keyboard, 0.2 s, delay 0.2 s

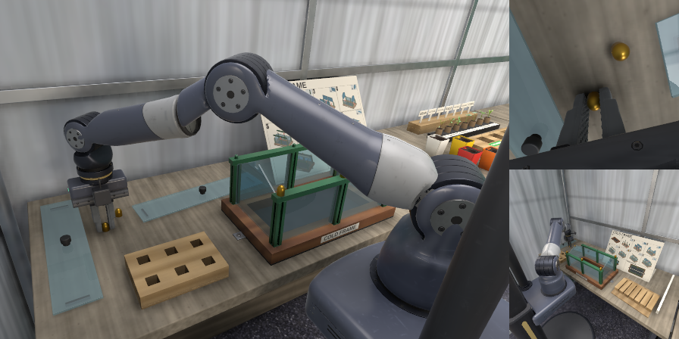R -311 489 637, 0 100 0, 85 0 52, 15. Base. Camera 504, 3 46 89, 100 -6 0

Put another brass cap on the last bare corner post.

> r7 x15
